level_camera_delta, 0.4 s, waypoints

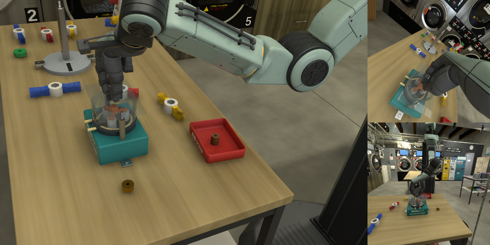R -123 423 675, -2 100 5, -44 -5 90, 11, tips 20 41 149, 30 71 150, 8 70 150, -13 52 68. Camera 567, 5 59 80, 100 -8 0

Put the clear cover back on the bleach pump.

R500505500500500500489t501517494i499493498m499491496r500500500
